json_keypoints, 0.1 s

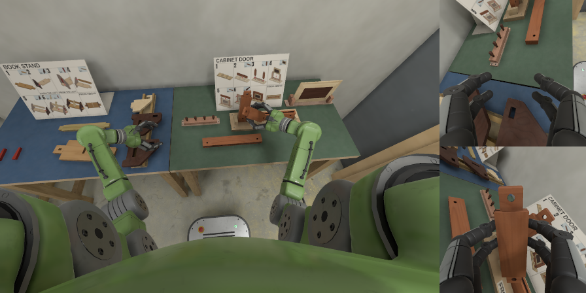R 583 -201 197, 68 65 -34, 68 -38 63, 44, tips 18 -30 146, 18 30 146, -18 30 146, -18 -30 146. L 539 265 134, 39 -61 -69, -92 -23 -32, 72, tips 19 44 146, 18 -44 146, -18 -44 147, -18 44 146. Base. Head -5 62. Camera 97 -5 815, 47 -4 -88, -8 -100 0
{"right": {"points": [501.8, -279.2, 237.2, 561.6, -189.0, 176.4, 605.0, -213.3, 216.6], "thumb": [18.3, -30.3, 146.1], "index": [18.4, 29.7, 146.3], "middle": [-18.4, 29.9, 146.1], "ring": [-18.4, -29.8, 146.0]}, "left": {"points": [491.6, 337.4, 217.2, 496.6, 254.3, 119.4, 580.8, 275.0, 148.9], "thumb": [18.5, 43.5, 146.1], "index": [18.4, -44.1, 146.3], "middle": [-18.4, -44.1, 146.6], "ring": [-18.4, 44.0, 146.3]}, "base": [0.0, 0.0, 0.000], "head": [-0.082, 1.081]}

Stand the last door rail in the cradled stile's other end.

{"right": {"points": [502.8, -304.4, 237.9, 578.8, -220.0, 192.0, 609.0, -245.9, 220.6], "thumb": [18.3, -6.5, 138.5], "index": [18.4, -5.0, 132.5], "middle": [-18.4, -3.6, 133.2], "ring": [-18.4, 3.8, 132.9]}, "left": {"points": [491.8, 337.3, 217.1, 496.6, 254.1, 119.3, 581.1, 275.0, 148.9], "thumb": [18.5, 43.7, 146.1], "index": [18.4, -44.4, 146.3], "middle": [-18.4, -44.4, 146.7], "ring": [-18.4, 44.3, 146.3]}}
